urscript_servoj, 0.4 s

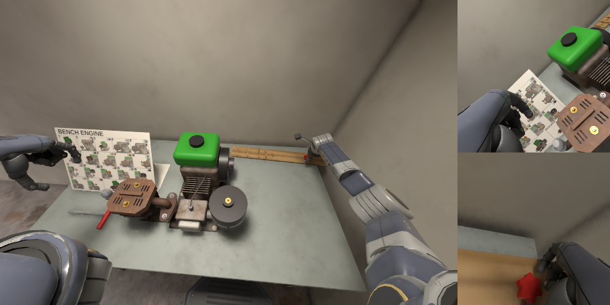R joints 30 64 -69 31 33 -49 45, 702 -389 30, 0 0 -100, 84 -54 0, 29, tips 16 17 107, 16 77 108, 6 43 74, -10 41 66, -22 39 59. L joints 101 73 -37 109 95 -108 -7, 297 434 363, 0 -1 -100, -98 18 0, 44, tips 15 -6 120, 15 -88 122, 7 -44 74, -10 -40 66, -21 -39 59. Torso joints 550. Base. Head 5 47. Camera 113 7 671, 68 6 -73, 8 -100 0
servoj([0.5200, 1.1147, -1.2105, 0.5467, 0.5843, -0.8468, 0.7868]) # right
rq_move(179) # right
set_thumb([0.016, 0.017, 0.107]) # right
set_index([0.016, 0.077, 0.108]) # right
set_middle([0.006, 0.043, 0.074]) # right
set_ring([-0.010, 0.041, 0.066]) # right
set_little([-0.022, 0.039, 0.059]) # right
servoj([1.7704, 1.2702, -0.6518, 1.9110, 1.6632, -1.8868, -0.1208]) # left
rq_move(137) # left
set_thumb([0.015, -0.006, 0.120]) # left
set_index([0.015, -0.088, 0.122]) # left
set_middle([0.007, -0.044, 0.074]) # left
set_ring([-0.010, -0.040, 0.066]) # left
set_little([-0.021, -0.039, 0.059]) # left
set_torso([0.550])
set_base([0.000, 0.000, 0.0000])
set_head([0.0817, 0.8205])

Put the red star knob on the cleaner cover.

servoj([0.4998, 1.1021, -1.2062, 0.5037, 0.5789, -0.8099, 0.7860]) # right
set_thumb([0.015, 0.016, 0.108]) # right
set_index([0.016, 0.078, 0.107]) # right
set_little([-0.021, 0.039, 0.059]) # right
set_index([0.015, -0.087, 0.121]) # left
set_middle([0.007, -0.043, 0.074]) # left
set_base([0.000, 0.000, -0.0002])
